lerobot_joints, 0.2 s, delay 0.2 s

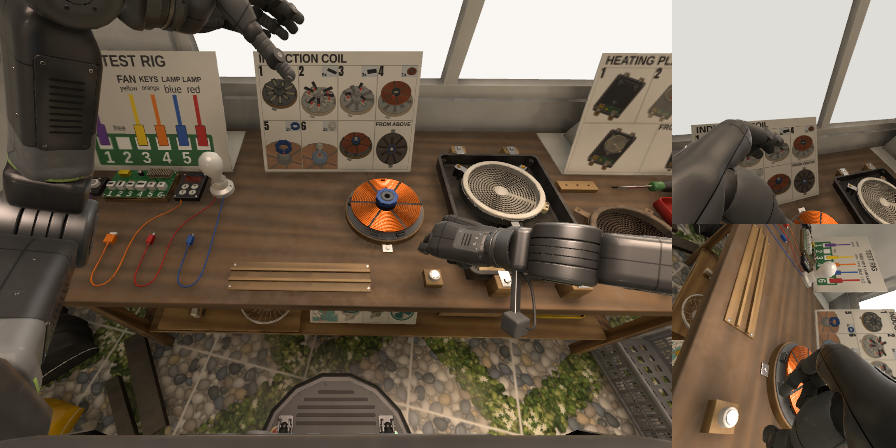R joints 98 73 -122 137 37 -34 14, 363 -202 96, 38 -12 -92, 39 92 4, 20, tips 15 22 125, 15 71 125, 6 43 74, -10 40 66, -22 39 60. L joints 68 28 -26 113 61 -86 71, 491 59 422, 9 -73 -68, -99 1 -14, 96, tips 15 12 123, 21 -106 124, 4 -106 125, -13 -107 122, -28 -104 102. Torso joints 303. Base. Head 0 52. Camera 82 -1 585, 59 0 -81, 0 -100 0
{"right_j1.pos": 97.6, "right_j2.pos": 73.5, "right_j3.pos": -122.3, "right_j4.pos": 136.9, "right_j5.pos": 37.0, "right_j6.pos": -33.5, "right_j7.pos": 14.3, "right_grip.pos": 20, "right_thumb_x.pos": 14.8, "right_thumb_y.pos": 22.5, "right_thumb_z.pos": 124.7, "right_index_x.pos": 15.2, "right_index_y.pos": 70.7, "right_index_z.pos": 125.4, "right_middle_x.pos": 6.2, "right_middle_y.pos": 43.4, "right_middle_z.pos": 74.3, "right_ring_x.pos": -10.0, "right_ring_y.pos": 40.2, "right_ring_z.pos": 66.4, "right_little_x.pos": -21.6, "right_little_y.pos": 39.2, "right_little_z.pos": 60.1, "left_j1.pos": 68.3, "left_j2.pos": 28.5, "left_j3.pos": -26.1, "left_j4.pos": 113.3, "left_j5.pos": 60.7, "left_j6.pos": -85.8, "left_j7.pos": 70.7, "left_grip.pos": 100, "left_thumb_x.pos": 15.0, "left_thumb_y.pos": 12.0, "left_thumb_z.pos": 123.1, "left_index_x.pos": 21.1, "left_index_y.pos": -105.6, "left_index_z.pos": 124.2, "left_middle_x.pos": 4.0, "left_middle_y.pos": -106.2, "left_middle_z.pos": 125.3, "left_ring_x.pos": -12.6, "left_ring_y.pos": -106.9, "left_ring_z.pos": 121.5, "left_little_x.pos": -28.1, "left_little_y.pos": -104.4, "left_little_z.pos": 102.2, "t1.pos": 303.0, "forward.pos": 0.0, "left.pos": 0.0, "turn_left.pos": 0.0, "pan.pos": 0.0, "tilt.pos": 51.9}

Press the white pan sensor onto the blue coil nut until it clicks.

{"right_j1.pos": 94.9, "right_j2.pos": 74.4, "right_j3.pos": -126.9, "right_j4.pos": 134.7, "right_j5.pos": 34.2, "right_j6.pos": -26.4, "right_j7.pos": 2.0, "right_grip.pos": 20, "right_thumb_x.pos": 14.6, "right_thumb_y.pos": 22.6, "right_thumb_z.pos": 124.7, "right_index_x.pos": 14.8, "right_index_y.pos": 70.6, "right_index_z.pos": 125.5, "right_middle_x.pos": 6.9, "right_middle_y.pos": 43.5, "right_middle_z.pos": 73.5, "right_ring_x.pos": -10.2, "right_ring_y.pos": 40.9, "right_ring_z.pos": 66.0, "right_little_x.pos": -21.4, "right_little_y.pos": 39.2, "right_little_z.pos": 60.2, "left_j1.pos": 68.3, "left_j2.pos": 28.5, "left_j3.pos": -26.1, "left_j4.pos": 113.3, "left_j5.pos": 60.7, "left_j6.pos": -85.8, "left_j7.pos": 70.8, "left_grip.pos": 100, "left_thumb_x.pos": 15.0, "left_thumb_y.pos": 12.0, "left_thumb_z.pos": 123.1, "left_index_x.pos": 21.1, "left_index_y.pos": -105.6, "left_index_z.pos": 124.2, "left_middle_x.pos": 4.0, "left_middle_y.pos": -106.2, "left_middle_z.pos": 125.3, "left_ring_x.pos": -12.6, "left_ring_y.pos": -106.9, "left_ring_z.pos": 121.5, "left_little_x.pos": -28.2, "left_little_y.pos": -104.4, "left_little_z.pos": 102.2, "t1.pos": 303.0, "forward.pos": 0.1, "left.pos": -0.1, "turn_left.pos": 0.0, "pan.pos": 0.0, "tilt.pos": 51.9}
